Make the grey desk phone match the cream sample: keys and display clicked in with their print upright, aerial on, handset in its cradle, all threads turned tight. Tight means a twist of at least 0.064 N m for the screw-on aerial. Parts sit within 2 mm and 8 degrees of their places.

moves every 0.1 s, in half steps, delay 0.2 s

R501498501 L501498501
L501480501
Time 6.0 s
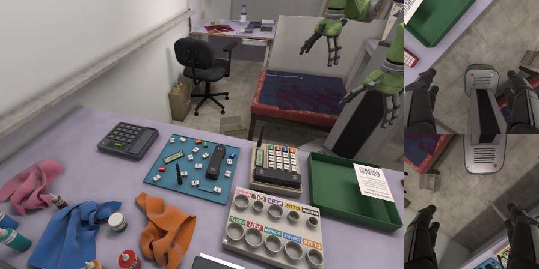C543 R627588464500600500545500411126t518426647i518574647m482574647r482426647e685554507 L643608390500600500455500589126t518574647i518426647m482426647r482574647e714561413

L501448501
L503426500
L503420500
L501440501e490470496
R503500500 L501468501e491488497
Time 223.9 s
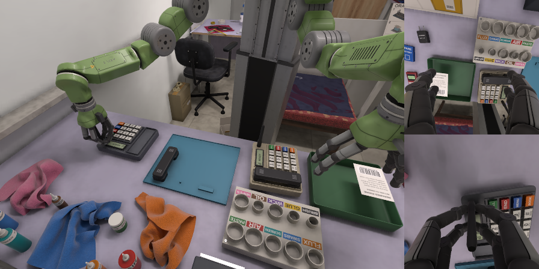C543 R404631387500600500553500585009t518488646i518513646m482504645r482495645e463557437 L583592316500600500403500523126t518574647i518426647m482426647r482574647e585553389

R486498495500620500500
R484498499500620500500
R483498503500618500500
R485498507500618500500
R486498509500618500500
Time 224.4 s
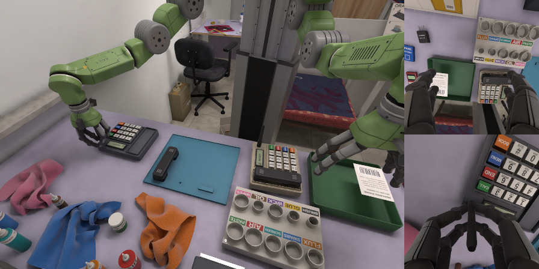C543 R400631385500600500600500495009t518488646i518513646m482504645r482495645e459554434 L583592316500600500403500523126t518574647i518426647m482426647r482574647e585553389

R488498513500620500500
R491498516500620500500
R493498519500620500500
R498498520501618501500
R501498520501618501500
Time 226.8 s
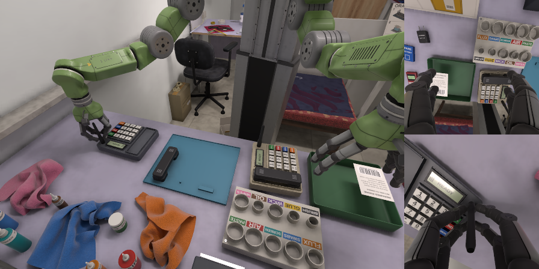C543 R399631394500600500406500465014t517485646i518515647m482507646r482492646e461561440 L583592316500600500403500523126t518574647i518426647m482426647r482574647e585553389

R501422501t501483501i500517500m500523501r500478501
R501390501i500512500m500517500r500483501
R515390490500484500500t500495500m500510500
R543422466500458500500
R571466449501432499500
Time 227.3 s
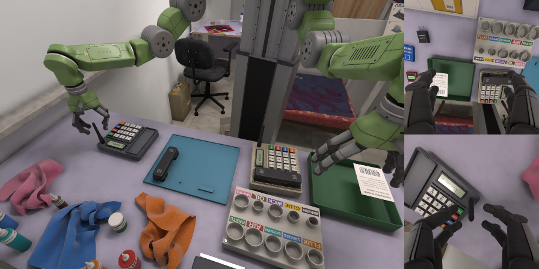C543 R399617394500600500406500465049t518467647i518531647m482530647r482470646e461560440 L583592316500600500403500523126t518574647i518426647m482426647r482574647e585553389

R586496441501414499500
R592514444501406499500
R595520449501402499500
R596522454500402500500
R596524456499402499500
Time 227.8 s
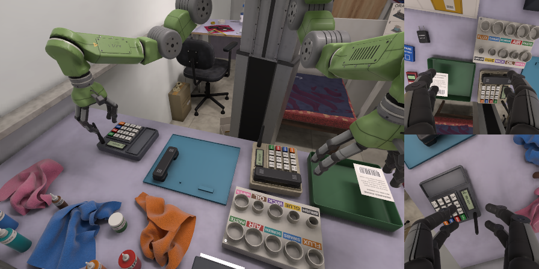C543 R416608382500600500442500418052t518466647i518534646m482534646r482466647e470561436 L583592316500600500403500523126t518574647i518426647m482426647r482574647e585553389

R597526459499402499500
R597528462501402499500
R597530465500402500500
R597536468499402499500
R594544473499402499500
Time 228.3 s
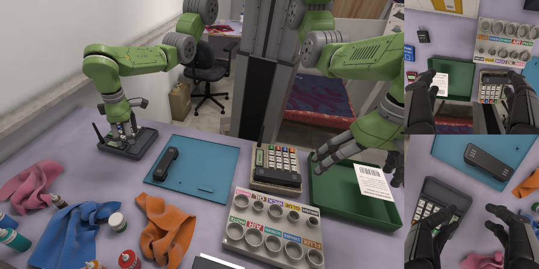C543 R440615371500600500525500403052t518466647i518534646m482534646r482466647e482565434 L583592316500600500403500523126t518574647i518426647m482426647r482574647e585553389

R591550479499402499500
R575554488500416500500
R548550496500442500500
R524536501499468499500
R507516501499486499500
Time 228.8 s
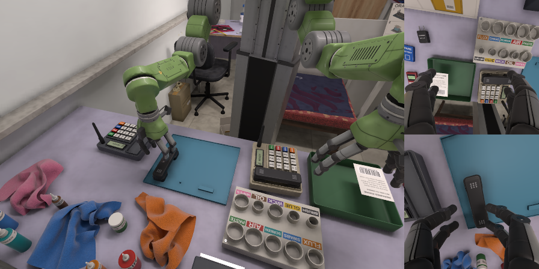C543 R463627364500600500589501455052t518466647i518534646m482534646r482466647e493569435 L583592316500600500403500523126t518574647i518426647m482426647r482574647e585553389

hold
R500498503
hold
R500508503t500505500i500495500m500495500r500505500
R500528503
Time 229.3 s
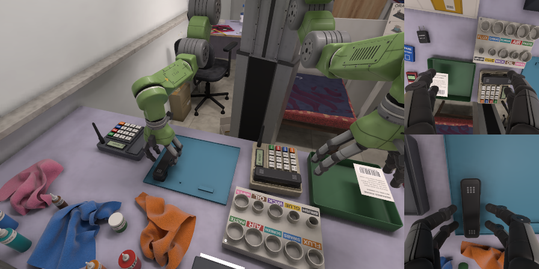C543 R466632364500600500595500469052t518466647i518534646m482534646r482466647e494570436 L583592316500600500403500523126t518574647i518426647m482426647r482574647e585553389

R500534503t500505500i500495500m500495500r500505500
Rt500505500i500495500m500495500r500505500
R499502501t500505500i500495500m500495500r500505500
Rt500505500i500495500m500495500r500505500
Rt500499500i500495500m500495500r500505500
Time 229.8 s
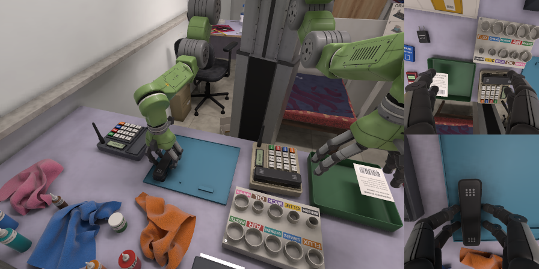C543 R467637364500600500595500468040t518472647i518528647m482528647r482472647e494571436 L583592316500600500403500523126t518574647i518426647m482426647r482574647e585553389

Rt500503499i500495499m500495499r500505499
Rt501510497i500487496m500487496r500514496
Rt501517494i500479492m500479492r500523491
Rt500517494i500477491m500477491r500524490
hold
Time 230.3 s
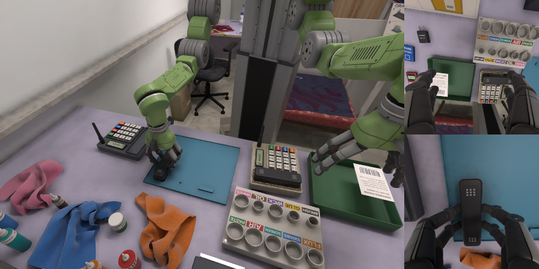C543 R467637364500600500595500468034t518474647i518524647m482525647r482475647e494571436 L583592316500600500403500523126t518574647i518426647m482426647r482574647e585553389

R500494503r500523492
R500488503
R496472507
R488456516
R468450533499502499500
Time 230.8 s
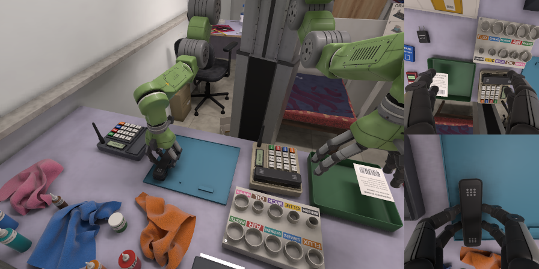C543 R466636364500600500595500468032t518476646i518524646m482524646r482476646e494571436 L583592316500600500403500523126t518574647i518426647m482426647r482574647e585553389

R446458557
R431470573500502500500
R426478578
R424484580501502501500
R424490583501504501500
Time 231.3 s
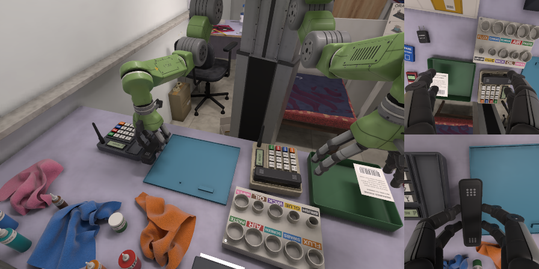C543 R455626376500600499594499467032t518476646i518524646m482524646r482476646e492571443 L583592316500600500403500523126t518574647i518426647m482426647r482574647e585553389

R437500570
R459516546
R478520523
R492512509
hold
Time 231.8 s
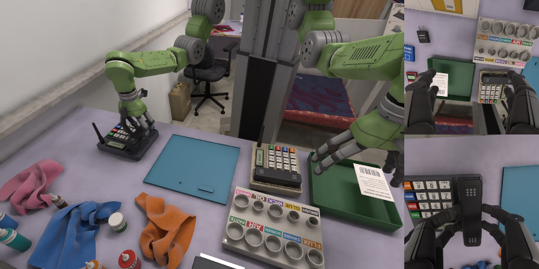C543 R440626391500600499594500466032t518476646i518524646m482524646r482476646e489572451 L583592316500600500403500523126t518574647i518426647m482426647r482574647e585553389

hold
hold
hold
R501500501
R500502503
hold
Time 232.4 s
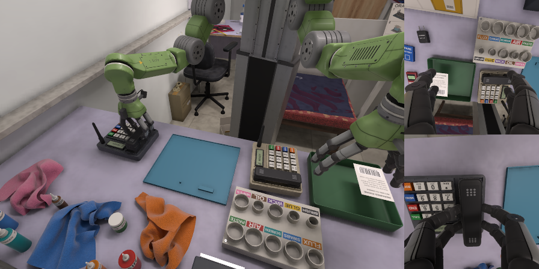C543 R439627392500600500594500466032t518476646i518524646m482524646r482476646e489572451 L583592316500600500403500523126t518574647i518426647m482426647r482574647e585553389

hold
hold
R501506501500502500500
R500516500
R500520500
R501516501
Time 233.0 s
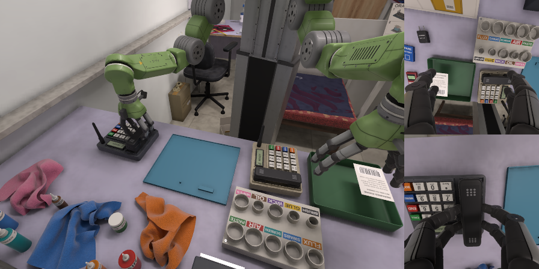C543 R439628392500600500594500465032t518476646i518524646m482524646r482476646e489573451 L583592316500600500403500523126t518574647i518426647m482426647r482574647e585553389

R500508503
hold
R500500503
hold
Rt500512496i500483494m500483494r500517494
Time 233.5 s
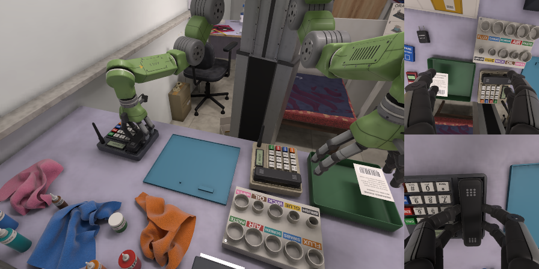C543 R439632392500600500594500465032t518476646i518524646m482524646r482476646e489573451 L583592316500600500403500523126t518574647i518426647m482426647r482574647e585553389

Rt500504499i500494499m500494499r500506499
R500496503t500499500i500501500m500501500r500499500
Rt500499500i500501500m500501500r500499500
Rt500498500i500501500m500501500r500499500
Rt500498500i500502500m500502500r500498500
R501494501t500495500i500506500m500506500r500494500
R501472501t500489500i500512500m500512500r500489500
R499446501t500486500i500515500m500515500r500485500
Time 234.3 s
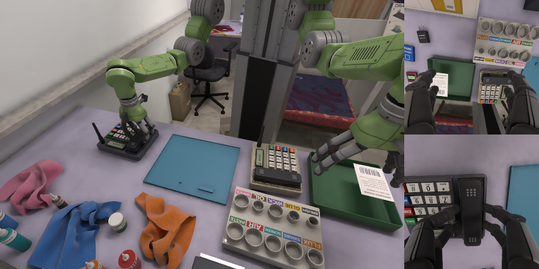C543 R439631392500600500594500465039t518472646i518527647m482527647r482473647e489573451 L583592316500600500403500523126t518574647i518426647m482426647r482574647e585553389

R489412509497500500500i500511500m500511500
R478390518493498502500
R458386529490496502500
R445400541490494502500
R447438538493496502500
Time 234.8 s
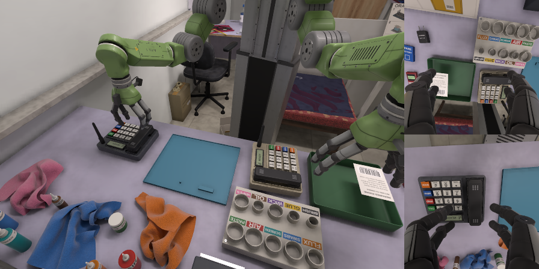C543 R436612394499600496594500466068t518458646i518542647m482542647r482458647e488570451 L583592316500600500403500523126t518574647i518426647m482426647r482574647e585553389

R460476528496498502500
R481498515
hold
R501500501
hold
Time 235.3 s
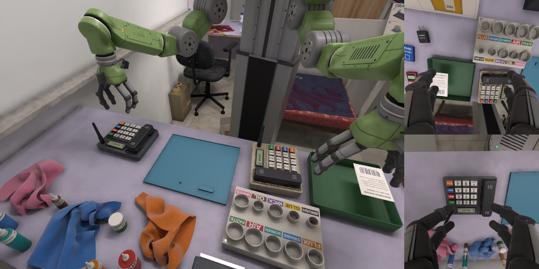C543 R426602400498600491595499468069t518458646i518542647m482543647r482457647e483565453 L583592316500600500403500523126t518574647i518426647m482426647r482574647e585553389

hold
hold
hold
hold
hold
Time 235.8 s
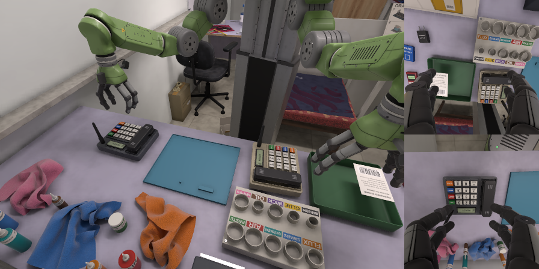C543 R426602400498600492595500468069t518458646i518542647m482543647r482457647e483565453 L583592316500600500403500523126t518574647i518426647m482426647r482574647e585553389

hold
hold
hold
hold
hold
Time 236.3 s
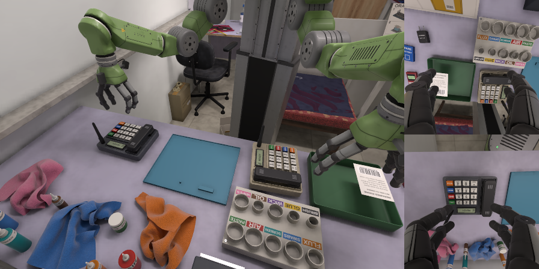C543 R426602400498600492595500468069t518458646i518542647m482543647r482457647e483565453 L583592316500600500403500523126t518574647i518426647m482426647r482574647e585553389

done
